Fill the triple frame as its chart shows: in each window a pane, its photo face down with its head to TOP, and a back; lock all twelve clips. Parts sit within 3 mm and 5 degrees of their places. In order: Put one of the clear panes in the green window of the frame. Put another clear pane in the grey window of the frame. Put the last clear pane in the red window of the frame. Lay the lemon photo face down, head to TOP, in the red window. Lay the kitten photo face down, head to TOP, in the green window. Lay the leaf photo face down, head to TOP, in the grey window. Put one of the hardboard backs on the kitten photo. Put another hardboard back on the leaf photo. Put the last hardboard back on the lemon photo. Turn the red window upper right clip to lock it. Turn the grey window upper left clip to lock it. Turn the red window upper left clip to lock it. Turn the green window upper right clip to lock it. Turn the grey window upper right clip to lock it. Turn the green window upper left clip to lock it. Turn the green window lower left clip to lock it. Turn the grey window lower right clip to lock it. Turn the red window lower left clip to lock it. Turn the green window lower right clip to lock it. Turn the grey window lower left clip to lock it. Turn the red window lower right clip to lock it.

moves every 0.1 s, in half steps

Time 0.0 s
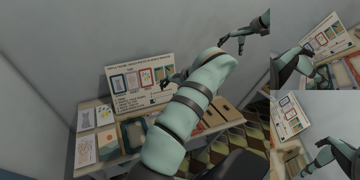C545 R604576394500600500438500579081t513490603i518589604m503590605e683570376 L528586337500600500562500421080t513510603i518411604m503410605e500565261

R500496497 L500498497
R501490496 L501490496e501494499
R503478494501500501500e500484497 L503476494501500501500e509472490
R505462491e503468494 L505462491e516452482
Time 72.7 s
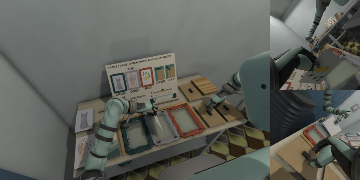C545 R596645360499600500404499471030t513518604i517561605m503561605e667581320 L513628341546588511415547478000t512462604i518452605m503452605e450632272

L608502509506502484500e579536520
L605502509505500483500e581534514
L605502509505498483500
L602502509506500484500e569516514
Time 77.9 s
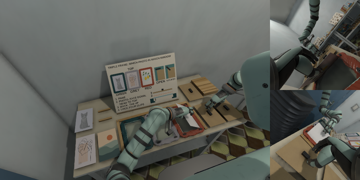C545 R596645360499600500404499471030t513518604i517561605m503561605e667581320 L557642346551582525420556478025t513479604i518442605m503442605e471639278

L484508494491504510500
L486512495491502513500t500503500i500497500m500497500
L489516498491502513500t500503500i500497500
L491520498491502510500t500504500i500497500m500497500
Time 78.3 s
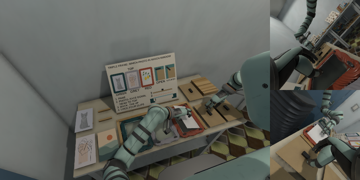C545 R596645360499600500404499471030t513518604i517561605m503561605e667581320 L554646345544588517415547476031t513482604i518439605m503439605e468636281

L493520496492502512500
L496518496491504513500
L496518499491504510500
L496512499495502506500
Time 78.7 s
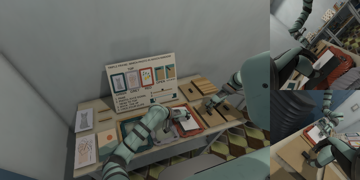C545 R596645360499600500404499471030t513518604i517561605m503561605e667581320 L553651345537592510411538475035t513485604i518437605m503437605e467634284

L496508496
L496502496
L496498496
L493496496
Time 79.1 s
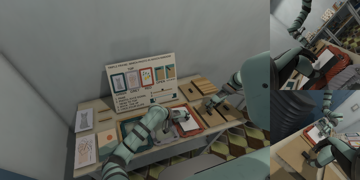C545 R596645360499600500404499471030t513518604i517561605m503561605e667581320 L552652345536593510411538475035t513485604i518437605m503437605e467634284

L490496496
L488498495
L487498494
L487496494
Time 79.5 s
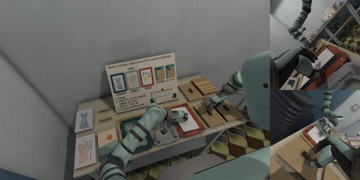C545 R596645360499600500404499471030t513518604i517561605m503561605e667581320 L549652344536593510411538475033t513483604i518437605m503437605e465634283

L488494495
L493494496
hold
hold
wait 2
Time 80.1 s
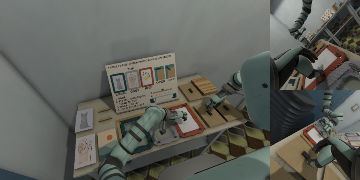C545 R596645360499600500404499471030t513518604i517561605m503561605e667581320 L548651344536593510411538475035t513485604i518437605m503437605e464634282

L491480498
L479464497500500503500t500497500i500502500m500503500e485490508
L453470495500500506500t500495500i500505500m500505500
L426484495498500509500
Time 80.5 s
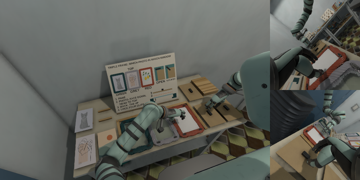C545 R596645360499600500404499471030t513518604i517561605m503561605e667581320 L543646344534593510410536475031t513483604i518439605m503439605e460632283

L408490495498500511500t500496500i500505500m500504500
L396492495498500511500i500501500m500501500
L392494494496500513500t500495499i500502499m500501499
L392494494496500513500t500501500i499500500m501500500e442466474
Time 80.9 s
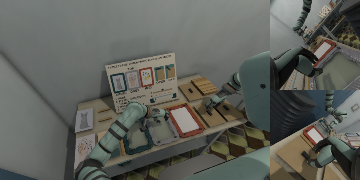C545 R596645360499600500404499471030t513518604i517561605m503561605e667581320 L521645343526596509407527474023t513479604i518443605m503442605e445624278

L392494494496500513500t500497500i500503500m500502500e449466473
L391494495496500513500t500498500i500503500e451462474
L391494495498500514500t500499500i500499500m499500500e455460475
L391496495498500514500t500501500i500499500e459462476
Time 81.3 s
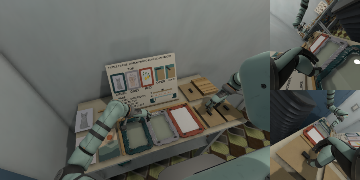C545 R596645360499600500404499471030t513518604i517561605m503561605e667581320 L497644342516598507405517473019t513476604i518445605m503444605e434617271

L392494494496502513500m500499500e464462478
L392494494496502513500
L392496497498500514500
L391496501497498516500
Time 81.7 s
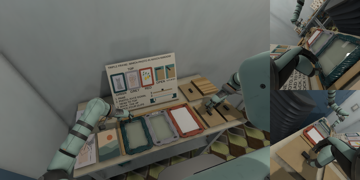C545 R596645360499600500404499471030t513518604i517561605m503561605e667581320 L472644341507600505404508474022t513478604i518444605m503443605e426608266

L391496507497500516500
L393498514497500516500
L395500521497500519500
L397502528497500519500
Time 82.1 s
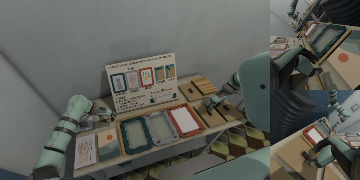C545 R596645360499600500404500471030t513518604i517561605m503561605e667581320 L448644344495600503404496474022t513478604i518444605m503443605e423602267

L398504532497500519500
L401504535497500519500
L405504533498500520500
L411502530499500518500
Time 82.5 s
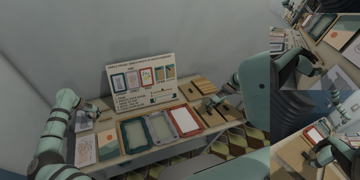C545 R596645360499600500404500471030t513518604i517561605m503561605e667581320 L425645351483598500405483474022t513478604i518444605m503443605e426597278

L433500523498500514500
L461500513499500510500
L482498505
hold
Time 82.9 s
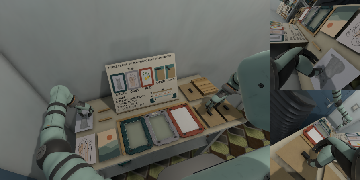C545 R596645360499600500404500471030t513518604i517561605m503561605e667581320 L415646355477597499406477474022t513478604i518444605m503443605e429595285

hold
hold
L501498499
hold
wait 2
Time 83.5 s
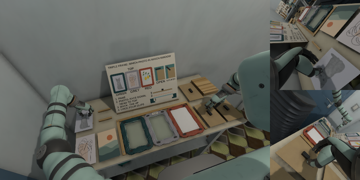C545 R596645360499600500404500471030t513518604i517561605m503561605e667581320 L415646355476597499406477474022t513478604i518444605m503443605e429595285

hold
L510508501499500504500
L520518505498500509500
L522528506498500509500
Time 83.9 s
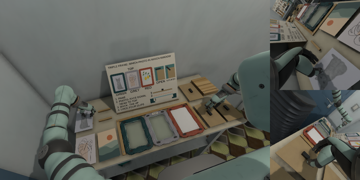C545 R596645360499600500404500471030t513518604i517561605m503561605e667581320 L417649356472596498407472474022t513478604i518444605m503443605e429596285

L520534505498500511500
L513530501498500511500
L504520498498500509500
L497514497498500511500
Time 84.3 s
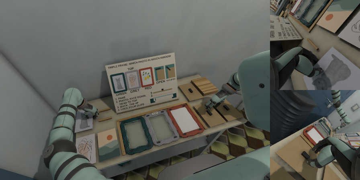C545 R596645360499600500404500471030t513518604i517561605m503561605e667581320 L419655357464593496410464475022t513478604i518444605m503443605e431599286

L494510497497500516500
L496504496498500511500
Li500498501
hold
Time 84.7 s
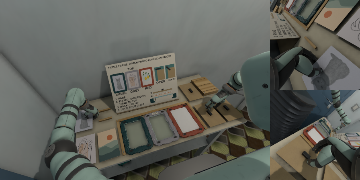C545 R596645360499600500404499471030t513518604i517561605m503561605e667581320 L418656357458591495412458476021t513478604i518446605m503443605e431599286

L497502497499500501500t500498500i500499501m500502500
Lt500496501i500503501m500504501
Lt500496500
Lt500496500i500503500m500505500
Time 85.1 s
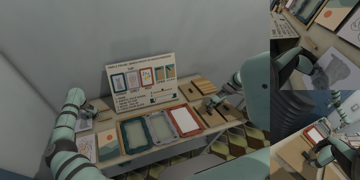C545 R596645360499600500404499471030t513518604i517561605m503561605e667581320 L418656357458591494413458476015t513476605i518449605m503447606e432599287

Lt500494500i500499500m500506500
Lm500506500
Lt500494500m500501500
Lt500492499
Lt500491499
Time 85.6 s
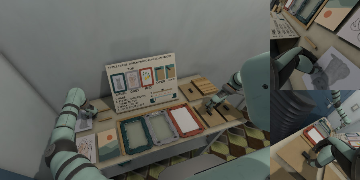C545 R596645359499600500404499471030t513518604i517561605m503561605e667581320 L418656357457590494413457476013t513474606i518447605m503449606e431599286

Lt500490499
Lt500490499
Lt500492498i500502500m500503499
Lt500491497i500503499m500504498
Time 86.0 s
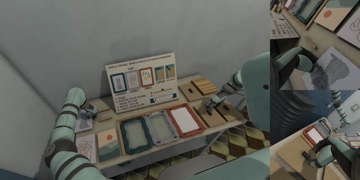C545 R596645359499600500404499471030t513518604i517561605m503561605e667581320 L418656357457590494413457476013t513473606i518447606m503448606e431599287

hold
L498506496
hold
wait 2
L497504497499500507500
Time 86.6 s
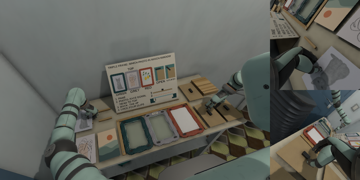C545 R596645359499600500404499471030t513518604i517561605m503561605e667581320 L418656357456590494414456476012t512473606i518448605m503449606e431599286

L497504497497498516500
L497502497495498520500
L496500496495500520500
L496498496495500517500
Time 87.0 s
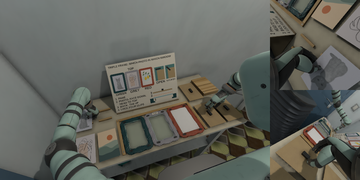C545 R596645360499600500404499471030t513518604i517561605m503561605e667581320 L417656356443581490422442477006t512469605i518449605m503450605e431599287

L497496497497498516500
L497496497498498514500
L496494496496500510500t501497499i500502500
L496490496
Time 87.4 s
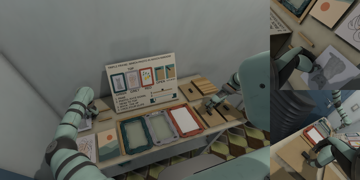C545 R596645360499600500404499471030t513518604i517561605m503561605e667581320 L416655356436576488427435478004t512467604i518449605m503451605e432598287

L497488497
L496486496501500499500
L494484495501500496500
L494482495502500491500t500499500i500499500
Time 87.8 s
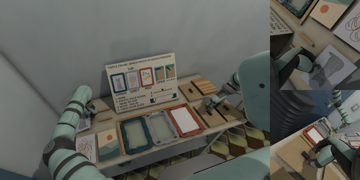C545 R596645360499600500404499471030t513518604i517561605m503561605e667581320 L415653356437577488426437478003t513466604i518450605m503451605e431597287

L493480496504500490500i500499500m500502500
L493478496504500490500
L496480496502500491500t500498499m500501500
L497486497501500493500
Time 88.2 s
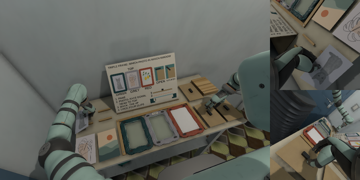C545 R596645360499600500404500471030t513518604i517561605m503561605e667581320 L414649356443582490422442477002t513465604i518449605m503452605e429595286

L500494497i500501500
Lt500499500
hold
Lt500498500
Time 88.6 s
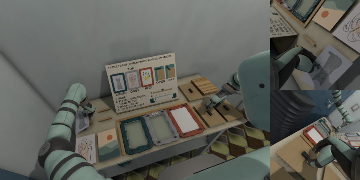C545 R596645360499600500404499471030t513518604i517561605m503561605e667581320 L414649356444582490421443477001t513465604i518450605m503452605e429595286

Li500501499m500501499
L500496497t500497499
L499490499m500502499
L499482499i500501500
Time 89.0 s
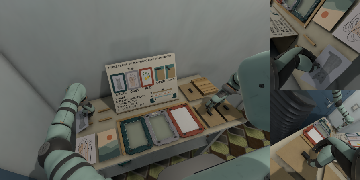C545 R596645360499600500404500471030t513518604i517561605m503561605e667581320 L414648356444582490421443477000t513463603i518451604m503452605e429595286

L500474497
L500466497
L506460500
L510458501
